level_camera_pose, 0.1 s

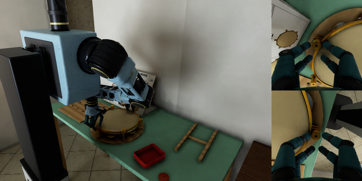R -231 571 864, 0 100 0, -48 0 -88, 24, tips 18 -20 131, 19 20 131, -19 12 128, -19 -12 128. L -34 570 1079, 0 100 0, -15 0 -99, 26, tips 19 21 131, 19 -21 131, -19 -18 131, -19 18 131. Base. Camera 651, 0 38 92, 100 0 0
R442643466500600500452500412024t500500500i500500500m500500500r500500500 L492643520500600500485500401026t500500500i500500500m500500500r500500500 B500500500

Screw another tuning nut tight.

R442643463500600500518500402024t500501500m500507502r500493502 L492642517500600500552500414025t500499500m500498500r500501500
